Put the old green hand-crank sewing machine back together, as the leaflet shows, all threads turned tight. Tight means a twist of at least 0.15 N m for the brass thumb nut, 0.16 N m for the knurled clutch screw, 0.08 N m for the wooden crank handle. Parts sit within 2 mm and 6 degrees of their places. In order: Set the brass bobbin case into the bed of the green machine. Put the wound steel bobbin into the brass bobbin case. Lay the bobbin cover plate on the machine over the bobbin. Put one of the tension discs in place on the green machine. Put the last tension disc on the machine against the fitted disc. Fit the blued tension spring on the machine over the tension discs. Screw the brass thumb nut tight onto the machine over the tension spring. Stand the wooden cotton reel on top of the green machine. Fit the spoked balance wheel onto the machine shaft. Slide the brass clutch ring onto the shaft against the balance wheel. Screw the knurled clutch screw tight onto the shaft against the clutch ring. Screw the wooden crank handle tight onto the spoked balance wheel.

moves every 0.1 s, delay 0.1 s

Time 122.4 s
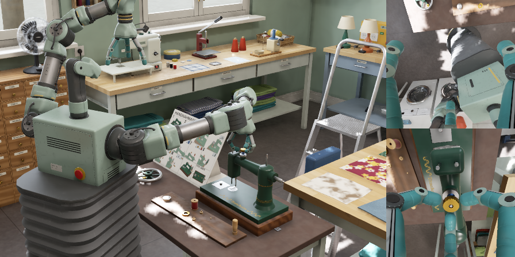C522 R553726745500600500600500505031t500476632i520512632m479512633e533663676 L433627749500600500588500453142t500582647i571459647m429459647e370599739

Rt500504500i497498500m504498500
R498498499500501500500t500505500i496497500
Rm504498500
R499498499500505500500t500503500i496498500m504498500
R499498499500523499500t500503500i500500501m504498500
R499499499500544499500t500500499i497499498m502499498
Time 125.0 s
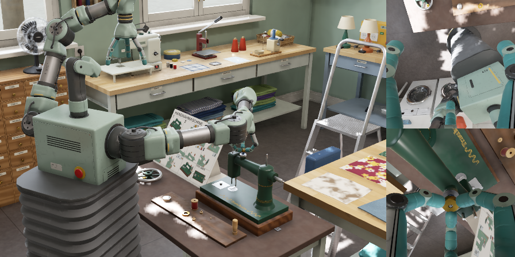C522 R553726745500600500421500562019t500482631i516508632m486509631e535674677 L433627750500600500588500453142t500582647i571459647m429459647e370598740

R498498498500566500500t500511493i483492488m512488490
R498498498500562500500
R498498498500544499500i482495488m511485489
Ri481498488m510483488
R498498499500508500500
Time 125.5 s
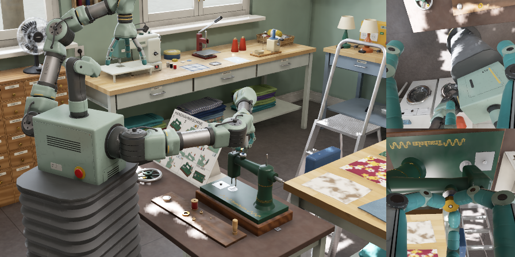C522 R553726745500600499494501600020t500483631i518503632m488514632e535678677 L433627750500600500588500453142t500582647i571459647m429459647e370598740

Ri480500488m509480488
hold
Rt500508495i485497491m509486491
Rt500503499i494500498m503495498
Rt500499500i501500500m500501500
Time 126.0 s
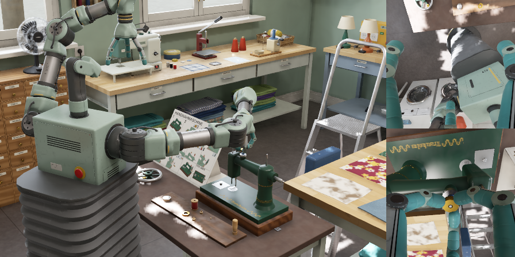C522 R553726745500600499497501600020t500482631i518503632m488514632e535678677 L433627750500600500588500453142t500582647i571459647m429459647e370598740

Rt500498500i502501500m498501500
Rt500496500i503502500m497501500
Rt500495500i504503500m496501500
Rt500497500i503502500m496501500
Ri502502500
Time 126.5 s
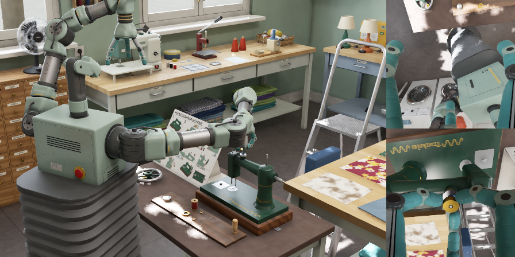C522 R553726745500600499497501600027t500478631i521505632m485516632e535678677 L433627749500600500588500453142t500582647i571459647m429459647e370598740

Rt500499500i500504500m496498500
Rt500499501i499505501m497497501
Rm497497500
R499493499i499503500m498498500
R499487499i500502500
